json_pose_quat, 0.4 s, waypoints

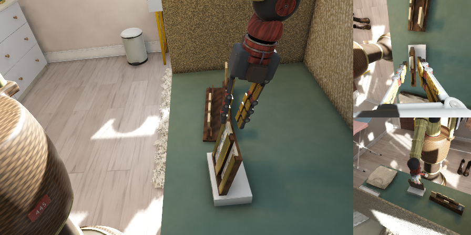R 585 332 204, -24 -10 -97, 88 39 -26, 30. Camera 691 -162 632, -36 68 -64, 92 37 -12
{"arm": {"position": [0.585, 0.332, 0.204], "rotation": [0.072, -0.542, -0.830, 0.110], "gripper": 0.030}}

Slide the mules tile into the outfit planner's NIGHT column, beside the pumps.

{"arm": {"position": [0.543, 0.393, 0.227], "rotation": [0.050, -0.561, -0.822, 0.081]}}
